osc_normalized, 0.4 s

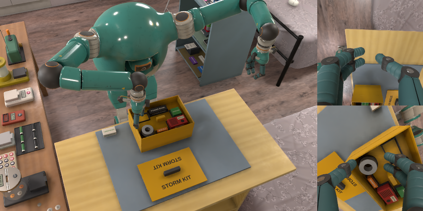R 433 -118 863, -2 -1 -100, -88 48 2, 51, tips 0 -35 145, 12 34 146, -12 34 146. L 416 455 927, 0 0 -100, 100 0 0, 19, tips 0 19 145, 12 -18 146, -12 -17 147. Base. Camera 1184 -361 1893, -59 26 -76, 37 93 3

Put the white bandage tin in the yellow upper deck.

[-0.320, -0.435, -0.100, 0.021, 0.029, 0.296, 0.17, 0.000, -0.007, 0.000, 0.000, 0.006, 0.000, 0.000, 0.006, 0.003, 0.000, 0.000, 0.000, 0.000, 0.000, 0.000, 0.69, 0.000, 0.000, 0.000, 0.000, 0.000, 0.000, 0.000, 0.000, 0.000, 0.000, 0.000, 0.000]
